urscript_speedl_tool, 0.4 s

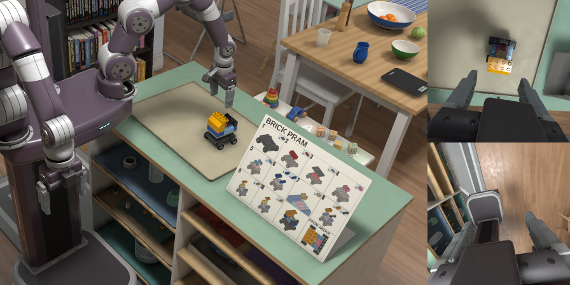R -279 1016 1006, 0 100 0, -71 0 -71, 94. L 146 1071 1633, 7 99 8, 62 2 -79, 76. Base. Camera 1283, 7 61 79, 99 -11 0

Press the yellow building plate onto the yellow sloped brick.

halt
